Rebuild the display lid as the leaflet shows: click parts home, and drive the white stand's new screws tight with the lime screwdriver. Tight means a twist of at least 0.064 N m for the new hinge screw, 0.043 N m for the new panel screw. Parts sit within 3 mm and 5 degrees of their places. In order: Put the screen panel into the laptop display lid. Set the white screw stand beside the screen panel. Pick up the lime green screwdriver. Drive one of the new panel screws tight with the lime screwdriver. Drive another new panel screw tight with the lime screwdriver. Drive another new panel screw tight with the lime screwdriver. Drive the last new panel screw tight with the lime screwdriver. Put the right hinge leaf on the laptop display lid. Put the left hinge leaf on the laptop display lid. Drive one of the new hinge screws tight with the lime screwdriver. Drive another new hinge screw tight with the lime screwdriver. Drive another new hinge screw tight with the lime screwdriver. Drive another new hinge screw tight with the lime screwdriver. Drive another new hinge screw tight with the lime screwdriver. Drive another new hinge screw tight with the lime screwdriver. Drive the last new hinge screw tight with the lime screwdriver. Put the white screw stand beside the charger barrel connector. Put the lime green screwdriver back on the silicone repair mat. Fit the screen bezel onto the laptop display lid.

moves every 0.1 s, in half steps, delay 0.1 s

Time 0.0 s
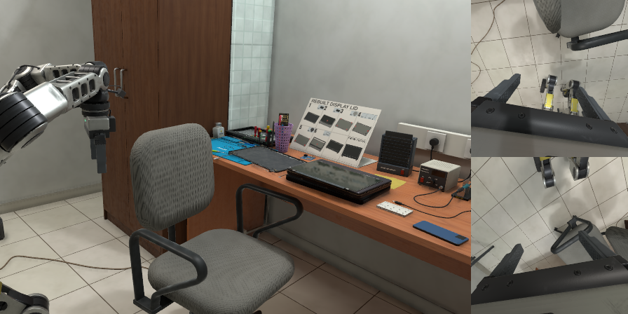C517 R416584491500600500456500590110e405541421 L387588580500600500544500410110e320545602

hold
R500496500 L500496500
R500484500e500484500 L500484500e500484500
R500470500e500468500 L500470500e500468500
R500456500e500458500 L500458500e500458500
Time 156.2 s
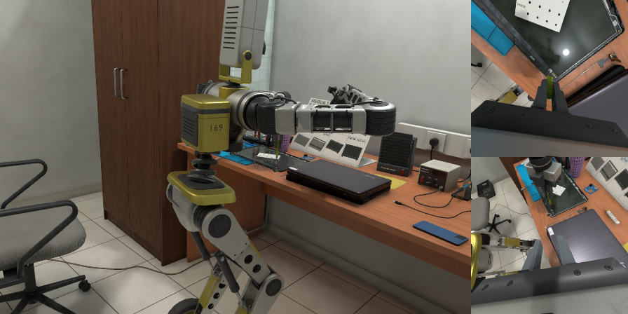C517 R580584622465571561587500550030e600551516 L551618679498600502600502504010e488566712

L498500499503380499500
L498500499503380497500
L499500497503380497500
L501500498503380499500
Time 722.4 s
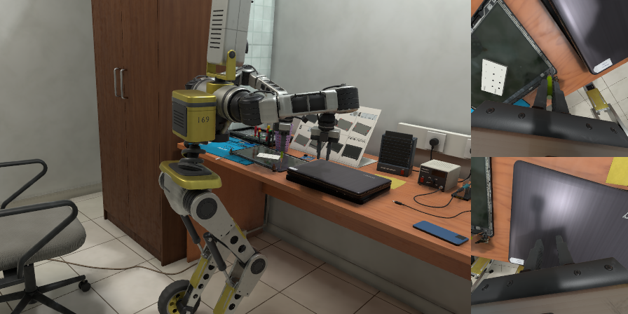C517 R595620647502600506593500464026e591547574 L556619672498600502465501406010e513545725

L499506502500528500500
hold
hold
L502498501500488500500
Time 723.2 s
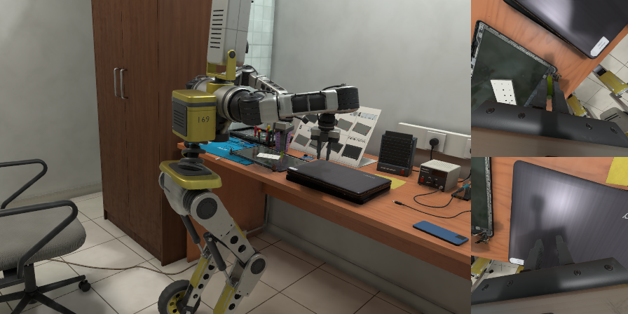C517 R596620647502600505593500464026e591547574 L556618672498600501454500411010e513545725

hold
L500492500
L499484502502496501500
L499476508502480501500
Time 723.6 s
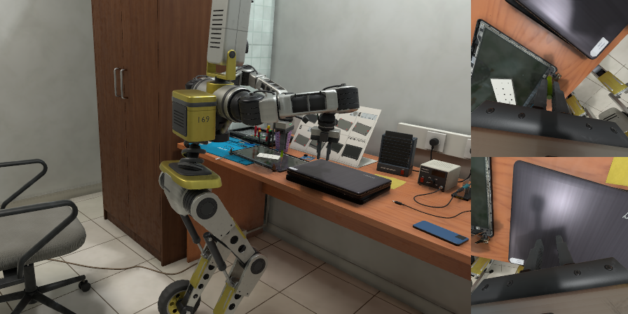C517 R596620647502600505593500464026e591547574 L556617673498600501454500411010e512544725

L498474516501460498500
L495478530501432498500e476476515
L493484542503410499500
L493492549503398499500
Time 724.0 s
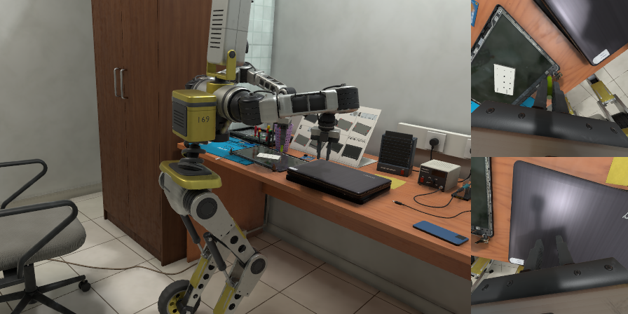C517 R596620647502600505593500464026e591547574 L555612677498600502492502400010e508539728

L491496548503390499500
L490498550503388499500e467486520
L492498550503388499500e469484516
L494498551503388497500e469486516
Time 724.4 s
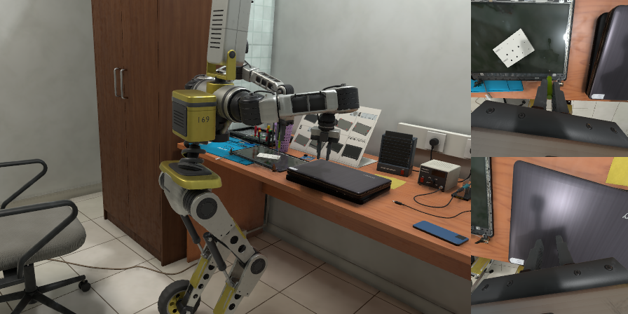C517 R596620647502600505593500464026e591547574 L553611688498600502567503426010e501537733

L492498550503388497500e469490516
L492498550503388497500e469490514
L492500550503388499500e470488512
L492498550503388499500
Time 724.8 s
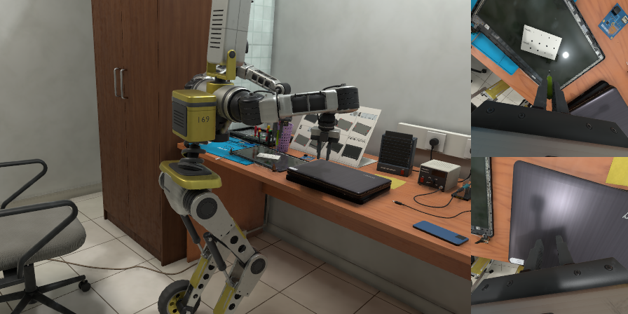C517 R596620647502600505593500464026e591547574 L552611699498600502600502500010e494534736

L493498549503390499500
L492498546503396497500
L494498540503408497500e479490505
L496500528503434499500e487490502
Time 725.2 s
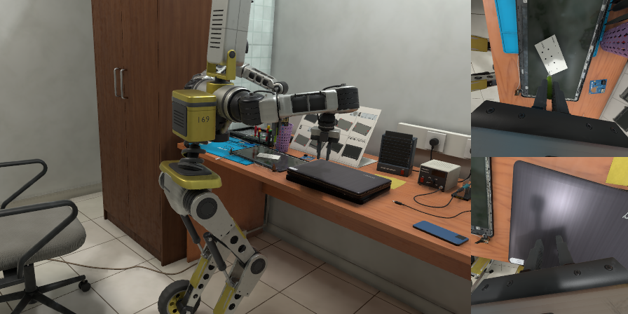C517 R596620647502600505593500464026e591547574 L550610709498600502570500572010e489533738

L498498518502460501500e493494502
L499500508500480500500e496496501
Le497500501
L500500500
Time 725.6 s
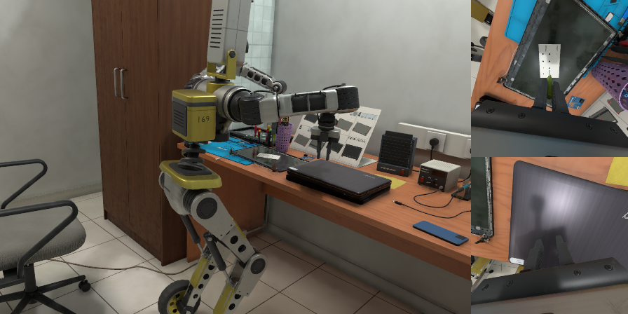C517 R596620647502600505593500464026e591547574 L550610713498600502548499588010e488532738

hold
hold
hold
L500510500
L498520499
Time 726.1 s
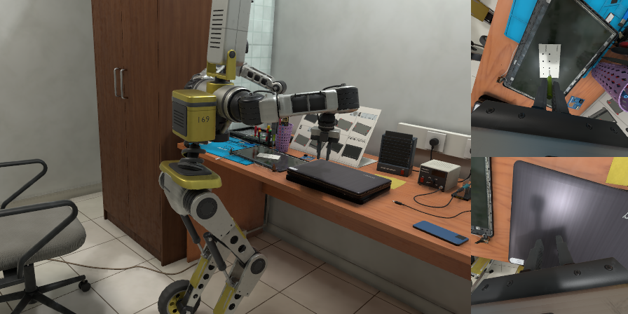C517 R596620647502600505593500464026e591547574 L550610713498600502548499588010e488533738

L498526499
L500526500
L500518500
L499506502
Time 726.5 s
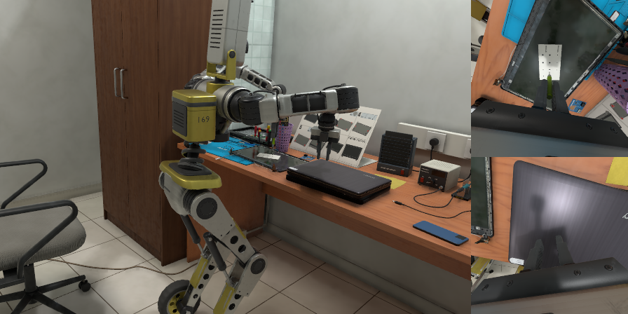C517 R596620647502600505593500464026e591547574 L550616713498600502548499588010e489535738

L500490500
L500478500
L500476500
L500482500
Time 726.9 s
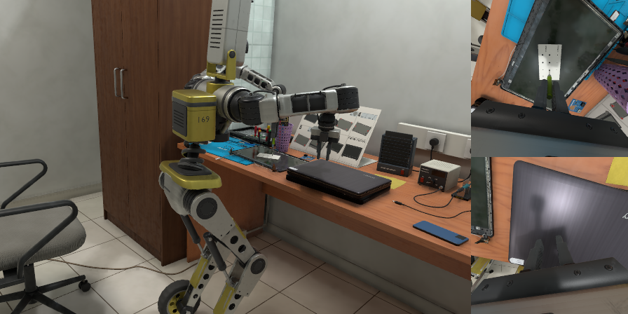C517 R596620647502600505593500464026e591547574 L550613713498600502548499588010e488534738

L501490498
hold
L500498500
hold
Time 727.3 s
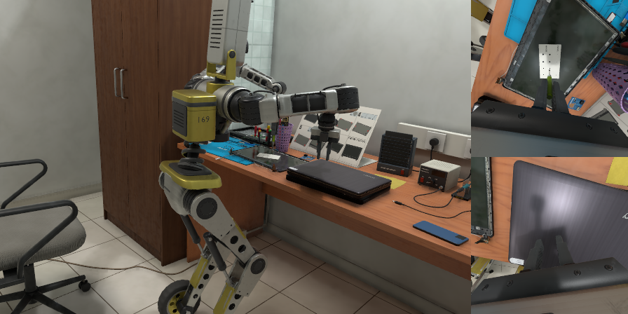C517 R596620647502600505593500464026e591547574 L550611713498600502548499588010e488533738

hold
hold
hold
L506502500500486500500
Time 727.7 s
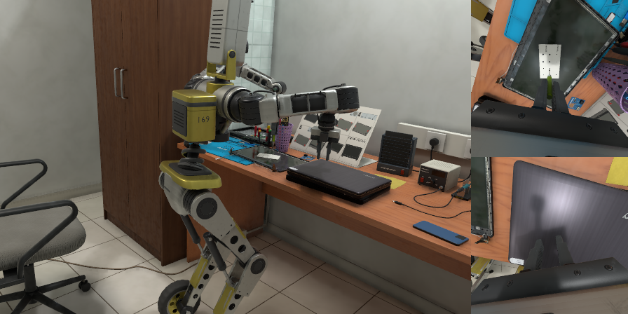C517 R596620647502600505593500464026e591547574 L550611713498600502548499588010e488533738

L516502497500470500500
L527500495501444498500e527492484
L539500493503418499500e536486477
L548500492503400499500e544488471
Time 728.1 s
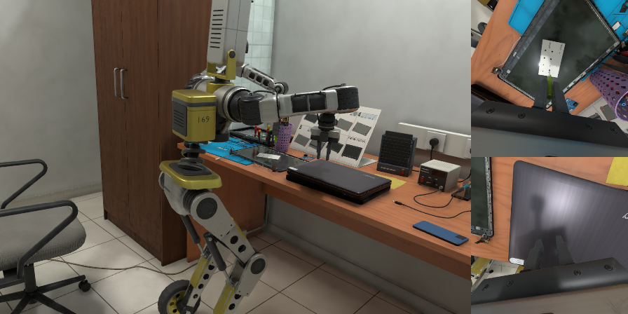C517 R596620647502600505593500464026e591547574 L554611712498600502519499598010e493532735

L550502491503392497500e545492470
L552502491503390497500e544504473
L552502491503388497500e542514477
L552502491503388497500e543508471
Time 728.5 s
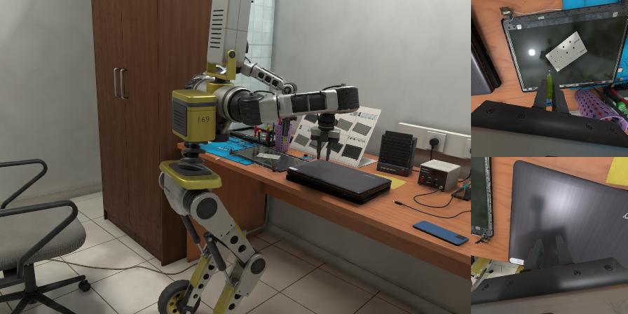C517 R596620647502600505593500464026e591547574 L565612710498600502442497582010e503532729

L552500491503388497500e543500464
L553500489501388496500e542508466
L552502491501388496500e541518470
L550502491503388499500
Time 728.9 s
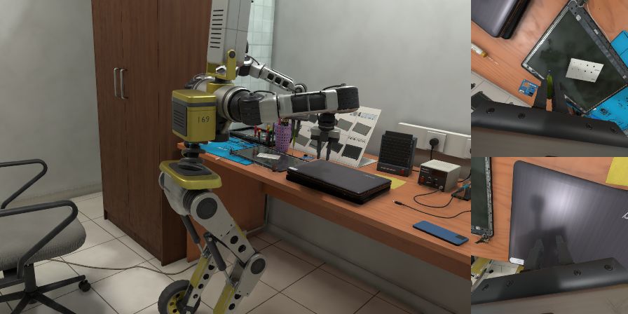C517 R596620647502600505593500464026e591547574 L576612708498600502401498512010e512534722

L550500491503388499500
L552502491503388497500
L550504491503392497500
L541508492501410496500
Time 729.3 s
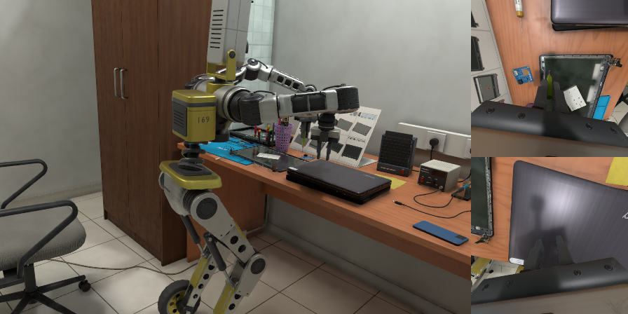C517 R596620647502600505593500464026e591547574 L587613706498600502425500434010e521538712

L532510495501430498500
L520512499501458498500
L509510499501482498500
hold
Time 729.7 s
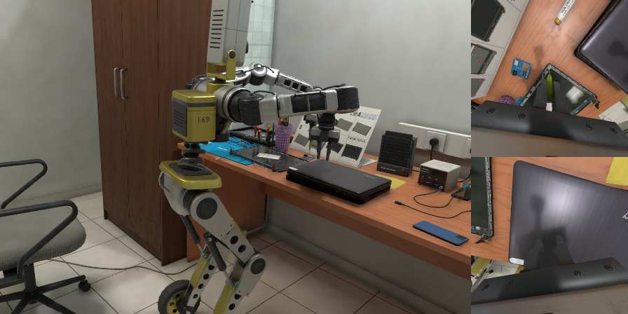C517 R596620647502600505593500464026e591547574 L593615705498600502460501408010e525541708

hold
L500500500500500500500
hold
hold
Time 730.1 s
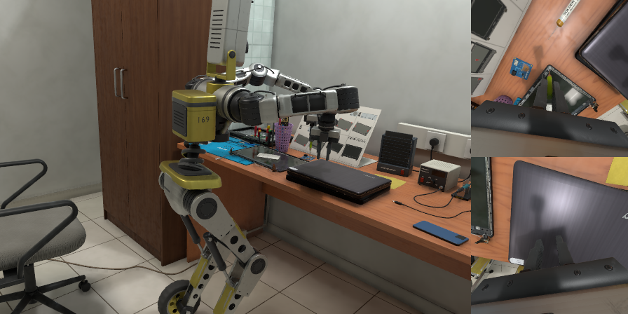C517 R596620647502600505593500464026e591547574 L593615705498600502461501408010e525541708

hold
L501504498500492500500
L503510497500486500500
L503514497
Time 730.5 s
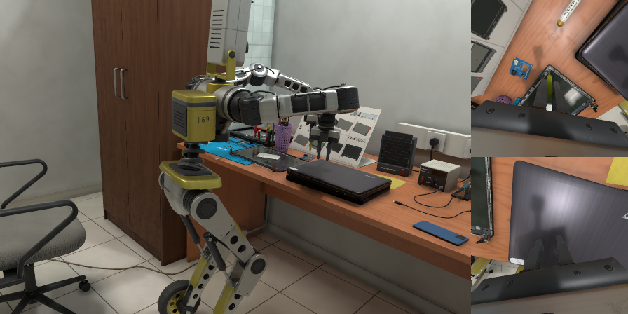C517 R596620647502600505593500464026e591547574 L593616705498600502465501406010e525542708

L503512499
L499506502
hold
hold
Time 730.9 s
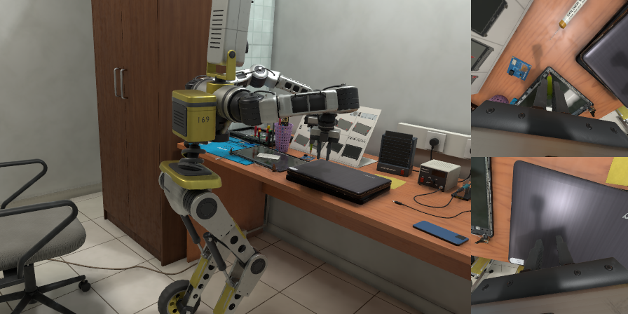C517 R596620647502600505593500464026e591547574 L594618705498600502467501406010e525543708

L498500499
L498502499
L500502500
hold
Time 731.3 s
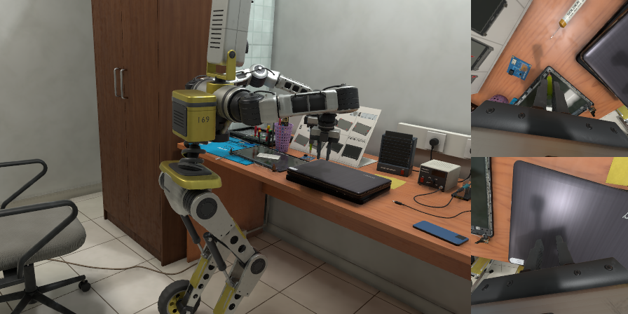C517 R596620647502600505593500464026e591547574 L594618705498600502467501406010e525543708

hold
hold
L500502500
L500504500
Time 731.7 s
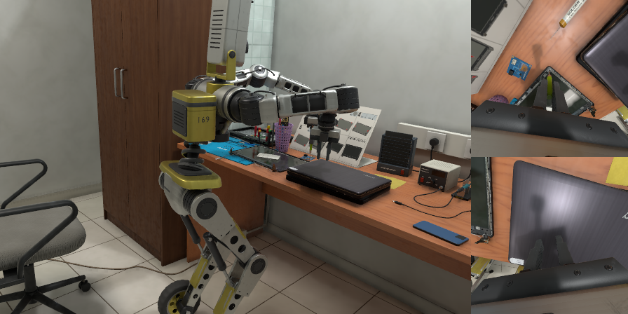C517 R596620647502600505593500464026e591547574 L594618705498600502467501406010e525543708

L500504500
hold
L500502500
hold
